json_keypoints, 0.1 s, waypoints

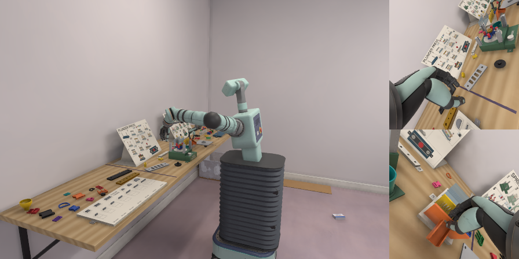R 566 -271 81, 0 0 -100, 100 0 0, 0, tips 13 33 104, 20 46 105, 6 46 105. L 465 387 252, 0 0 -100, -88 48 0, 23, tips 12 -22 105, 20 -57 105, 6 -57 105. Base. Camera -335 1812 687, 38 -90 -22, -92 -39 1
{"right": {"points": [567.0, -270.3, 201.2, 556.5, -270.9, 81.2, 576.5, -270.9, 81.1], "thumb": [13.1, 33.4, 103.8], "index": [20.0, 46.0, 104.9], "middle": [5.8, 46.0, 105.2]}, "left": {"points": [464.8, 387.1, 371.6, 446.5, 397.2, 251.5, 484.0, 376.8, 251.6], "thumb": [12.1, -21.7, 104.8], "index": [19.7, -56.9, 104.9], "middle": [5.7, -57.1, 105.1]}, "base": [0.0, 0.0, 0.000]}

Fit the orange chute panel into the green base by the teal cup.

{"right": {"points": [565.7, -271.5, 219.0, 555.9, -271.4, 99.0, 575.9, -271.3, 99.1], "thumb": [14.0, 42.4, 100.5], "index": [18.8, 41.0, 103.2], "middle": [5.1, 41.2, 103.1]}, "left": {"points": [465.0, 387.3, 371.3, 446.5, 397.9, 251.3, 483.8, 377.2, 251.3], "thumb": [12.2, -21.5, 104.8], "middle": [5.7, -57.0, 105.1]}, "base": [0.1, 0.0, 0.000]}
